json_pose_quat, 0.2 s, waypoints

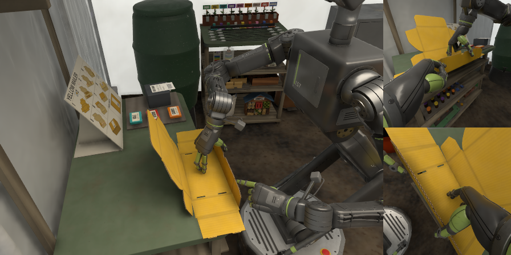R 423 20 815, -28 -13 -95, 86 40 -31, 96, tips 15 -8 123, 24 106 124, 6 106 125, -10 40 66, -21 39 60. L 332 182 798, 5 -71 -70, -84 35 -41, 0, tips 26 -82 90, 22 -111 122, 5 -37 69, -9 -34 63, -20 -35 59. Base. Camera 639 728 1504, -15 -79 -59, -98 22 -3
{"right": {"position": [0.423, 0.020, 0.815], "rotation": [0.083, -0.530, -0.833, 0.134], "gripper": 0.096, "thumb": [0.015, -0.008, 0.123], "index": [0.024, 0.106, 0.124], "middle": [0.006, 0.106, 0.125], "ring": [-0.010, 0.040, 0.066], "little": [-0.021, 0.039, 0.060]}, "left": {"position": [0.332, 0.182, 0.798], "rotation": [0.167, 0.451, -0.804, 0.350], "gripper": 0.000, "thumb": [0.026, -0.082, 0.090], "index": [0.022, -0.111, 0.122], "middle": [0.005, -0.037, 0.069], "ring": [-0.009, -0.034, 0.063], "little": [-0.020, -0.035, 0.059]}, "base": [0.000, 0.000, 0.000]}

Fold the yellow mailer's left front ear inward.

{"right": {"position": [0.422, 0.019, 0.808], "rotation": [0.094, -0.526, -0.833, 0.144], "thumb": [0.016, -0.007, 0.123], "index": [0.023, 0.107, 0.124], "middle": [0.009, 0.121, 0.123], "ring": [-0.010, 0.040, 0.067], "little": [-0.021, 0.039, 0.059]}, "left": {"position": [0.335, 0.211, 0.798], "rotation": [0.213, 0.445, -0.791, 0.362], "thumb": [0.026, -0.084, 0.087], "index": [0.022, -0.112, 0.122], "middle": [0.005, -0.037, 0.070], "ring": [-0.009, -0.035, 0.064], "little": [-0.020, -0.036, 0.059]}}
